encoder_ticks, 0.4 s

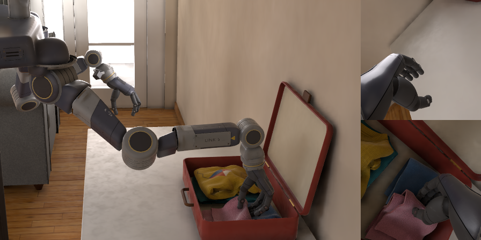R joints 46 65 -55 42 47 -82 3, 564 -450 58, -44 11 -89, 86 -23 -45, 14, tips 16 32 125, 21 61 125, 4 60 125, -12 62 122, -27 63 110. L joints 85 40 -78 116 51 -81 -8, 427 264 123, 0 0 -100, -92 40 0, 50, tips 14 -15 124, 21 -79 125, 4 -80 125, -13 -79 121, -28 -82 109. Torso joints 551. Base. Camera -180 -1695 858, 37 86 -35, 92 -39 2
2568,2784,1423,2529,2584,1121,2078,14,16,32,125,21,61,125,4,60,125,-12,62,122,-27,63,110,3010,2509,1165,3370,2631,1130,1953,50,14,-15,124,21,-79,125,4,-80,125,-13,-79,121,-28,-82,109,551,0,0,2048

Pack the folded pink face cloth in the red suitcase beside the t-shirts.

2569,2783,1423,2529,2583,1120,2078,21,15,28,124,21,65,125,4,66,125,-12,66,122,-27,67,110,3010,2509,1165,3370,2631,1130,1953,50,15,-15,124,21,-80,125,4,-80,125,-13,-80,121,-28,-81,109,551,0,0,2048
